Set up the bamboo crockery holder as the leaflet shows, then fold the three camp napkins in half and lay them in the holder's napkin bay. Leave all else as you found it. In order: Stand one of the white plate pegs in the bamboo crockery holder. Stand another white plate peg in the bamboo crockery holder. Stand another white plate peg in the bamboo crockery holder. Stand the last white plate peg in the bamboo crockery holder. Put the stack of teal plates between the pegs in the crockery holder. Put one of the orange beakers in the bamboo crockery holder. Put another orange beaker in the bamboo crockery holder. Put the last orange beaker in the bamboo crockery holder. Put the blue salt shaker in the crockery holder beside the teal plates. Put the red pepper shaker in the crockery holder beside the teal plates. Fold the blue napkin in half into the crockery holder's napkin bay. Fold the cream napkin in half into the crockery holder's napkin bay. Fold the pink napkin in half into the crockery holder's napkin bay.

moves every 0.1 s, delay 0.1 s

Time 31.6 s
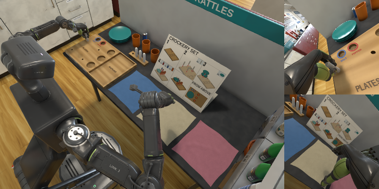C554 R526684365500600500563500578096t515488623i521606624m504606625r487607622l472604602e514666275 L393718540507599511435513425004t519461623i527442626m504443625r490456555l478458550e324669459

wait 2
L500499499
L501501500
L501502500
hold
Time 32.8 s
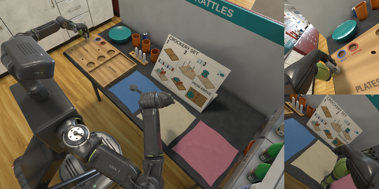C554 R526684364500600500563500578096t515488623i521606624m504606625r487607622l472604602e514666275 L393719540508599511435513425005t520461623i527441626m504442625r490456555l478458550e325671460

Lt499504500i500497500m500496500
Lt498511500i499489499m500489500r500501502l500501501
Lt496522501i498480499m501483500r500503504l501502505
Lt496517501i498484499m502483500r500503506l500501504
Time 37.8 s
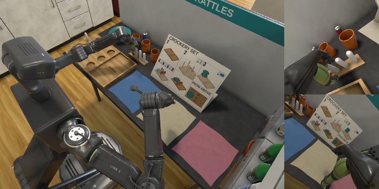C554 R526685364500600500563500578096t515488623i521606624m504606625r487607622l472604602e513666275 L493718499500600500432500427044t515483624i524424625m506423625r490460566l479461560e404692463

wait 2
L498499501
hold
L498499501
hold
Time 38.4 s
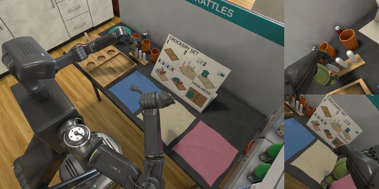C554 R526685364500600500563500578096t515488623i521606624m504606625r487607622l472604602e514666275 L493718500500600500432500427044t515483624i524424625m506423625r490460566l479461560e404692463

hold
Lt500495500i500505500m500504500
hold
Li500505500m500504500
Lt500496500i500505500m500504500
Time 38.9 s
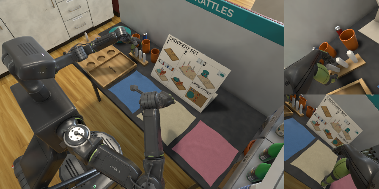C554 R526685364500600500563500578096t515488623i521606624m504606625r487607622l472604602e514666275 L493718500500600500432500427036t515478624i524428625m506427625r490460566l479461560e404692463

Li500504500m500504500
Lt500497500i500505500m500504500
Lt500496500i500505500m500504500
Li500505500m501504500
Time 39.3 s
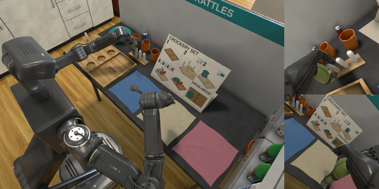C554 R526685364500600500563500578096t515488623i521606624m504606625r487607622l472604602e514666275 L493718500500600500432500427027t515475624i524434625m506432625r490460566l479461560e404692463

Lt500496500i500505500m501504500
Lt500496500i500505500m500504500
Lt500496500i500505500m500504500
Lt500496500i500505500m500504500
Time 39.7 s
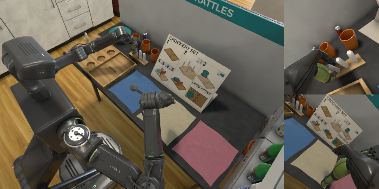C554 R526685364500600500563500578096t515488623i521606624m504606625r487607622l472604602e514666275 L493718500500600500432500427018t515471624i524440625m506436625r490460566l479461560e404692463

Lt500496500i500505500m500504500
Lt500501500i499500500m500504500
Lm500504501
Lm500502500
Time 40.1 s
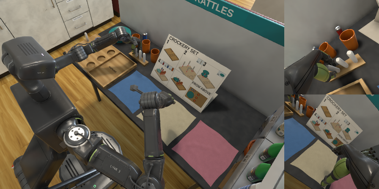C554 R526685364500600500563500578096t515488623i521606624m504606625r487607622l472604602e514666275 L493718500500600500432500427014t515470625i524442626m506441625r490460566l479461560e404692463

Lt501491498i499506499m500501499
Lt501485496i499508498m500503498r500500497l500500498
Lt501487497l501500497
Lt501487496i499508497m499504497r500500497
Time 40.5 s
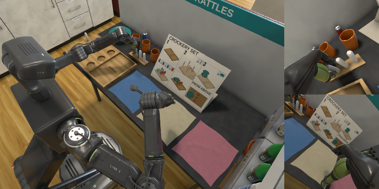C554 R526685364500600500563500578096t515488623i521606624m504606625r487607622l472604602e514666275 L493718500500600500432500427011t515468624i524443626m507441625r490460564l479461558e404692463

Lm499505497r500500497l501499497
Lr500500497
Lt502488497r500500497l500500498
L498498500r500500497l500500498
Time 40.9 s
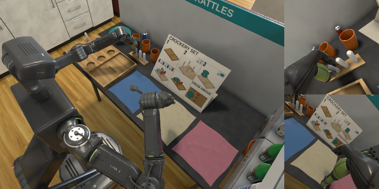C554 R526685364500600500563500578096t515488623i521606624m504606625r487607622l472604602e514666275 L493718500500600500432500427010t514467624i524443626m506442624r490460560l479461555e404692463

L498494500t502487496i498508497l500500498
L499489500r500499498l500499498
L499483500m500506498r500499498l500499498
L499478500t503486496
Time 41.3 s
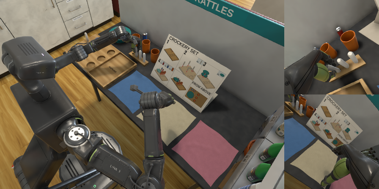C554 R526685364500600500563500578096t515488623i521606624m504606625r487607622l472604602e514666275 L492715500500600500432500427010t514467624i524443626m506441625r491460558l479460552e405690464

L499472500i498509497r499499499l500499499
L496469500m500506497
L481473502r499499499l500499499
L466480504
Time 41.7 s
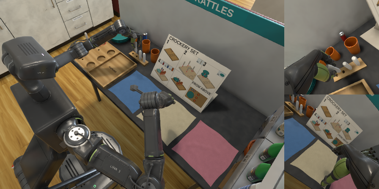C554 R527685364500600500563500578096t515488623i521606624m504606625r487607622l472604602e513666275 L490703500500600500432500427010t515467624i524443626m506442625r490459557l478459551e404685466

L457488506t503484495i498510496m500507497r500498499e465502514
L455493506
L454496507
L455497506
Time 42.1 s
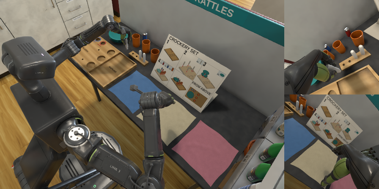C554 R526685364500600500563500578096t515488623i521606624m504606625r487607622l472604602e514666275 L471699503501600500432501427009t515467624i525444625m507442625r490457556l478458551e388687470

L455497506
L455497506
L455498506
L455498505
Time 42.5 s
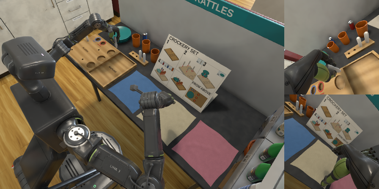C554 R526685364500600500563500578096t515488623i521606624m504606625r487607622l472604602e514666275 L452699505500600500432501427009t515467624i525444625m507442625r490457556l478458551e371689472

L455498505500501501500
L455499506
L456499506
L456499506
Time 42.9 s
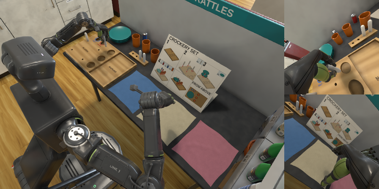C554 R526685365500600500563500578096t515488623i521606624m504606625r487607622l472604602e514666275 L433699508500600501432500427009t515467624i525444625m507442625r490457556l478458551e352687470

L456498505
L455499505
L455499506
L456499506e449443478
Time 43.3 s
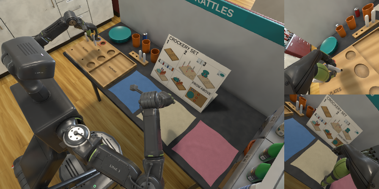C554 R526685365500600500563500578096t515488623i521606624m504606625r487607622l472604602e514666275 L414699510500600500432500427009t515467624i525444625m507442625r490457556l478458551e332677463

L461498504e456424473
L464498504e470427472
L463499505
L459499506
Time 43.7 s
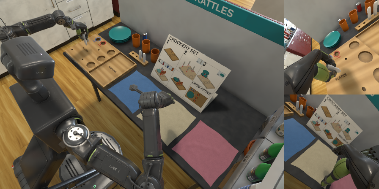C554 R526685364500600500563500578096t515488623i521606624m504606625r487607622l472604602e514666275 L397699512499600500431500427009t515467624i525444625m507442625r490457556l478458551e318649452

L456501506
L455503506499500499500
L456505506t504484495i497510496
L457507506
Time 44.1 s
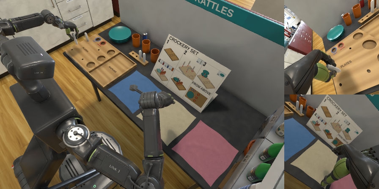C554 R526684364500600500563500578096t515488623i521606624m504606625r487607622l472604602e514666275 L378700514501600500431500427009t515467624i524444625m507442625r490457556l478458551e311641441

L466513505
L481520502
L494523500500500501500
L500519500
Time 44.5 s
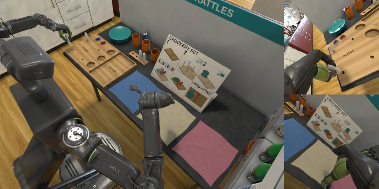C554 R526684364500600500563500578096t515488623i521606624m504606625r487607622l472604602e514666275 L368708516500600500431500427010t516467624i524444626m507442625r490457556l478458551e309642439

L501512500
hold
L501500499
hold
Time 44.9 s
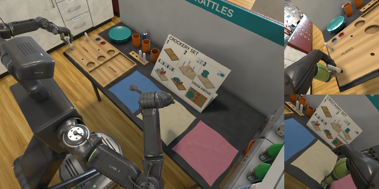C554 R526684365500600500563500578096t515488623i521606624m504606625r487607622l472604602e514666275 L369712516500600500431500427010t516467624i524444626m507442625r490457556l478458551e310643440

hold
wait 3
L502499499
hold
hold
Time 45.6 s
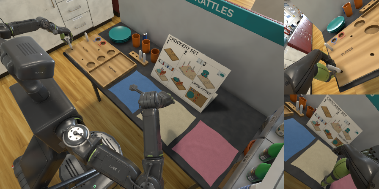C554 R526684364500600500563500578096t515488623i521606624m504606625r487607622l472604602e514666275 L369712516500600500431500427010t516467624i524444626m507442625r490457556l478458551e310643440

hold
L500500499
L500501498
L500501498
L500502498
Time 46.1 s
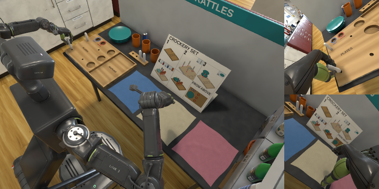C554 R526684365500600500563500578096t515488623i521606624m504606625r487607622l472604602e514666275 L369712515500600500431500427010t516467624i524444626m507442625r490457556l478458551e310642440

L500503499
L500503500
L500504500
L500504499
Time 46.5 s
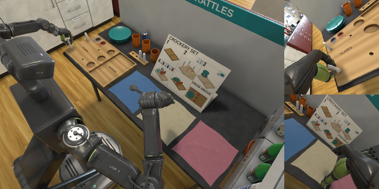C554 R526684364500600500563500578096t515488623i521606624m504606625r487607622l472604602e514666275 L369714515500600500431500427010t516467624i524444626m507442625r490457556l478458551e310643440

L500504499
L501503500
L501503500
L500504500i497511495m499506497
